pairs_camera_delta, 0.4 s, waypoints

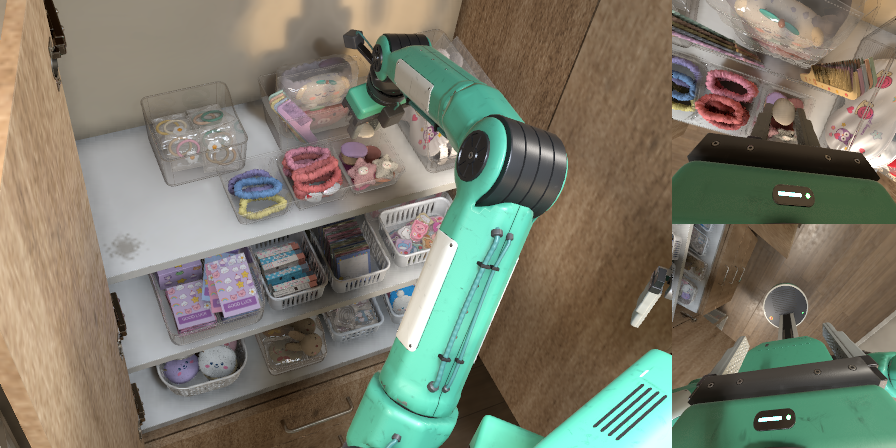R 425 132 1008, -9 62 78, 92 34 -17, 110. L 48 -165 1417, -24 38 89, 85 -36 38, 34. Camera 1090, 9 -62 -78

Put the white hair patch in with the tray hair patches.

R: position x=+0 y=+0 z=+0 rotation rx=-0.1 ry=+0.1 rz=-0.1 | L: position x=-6 y=+8 z=+7 grip=-4
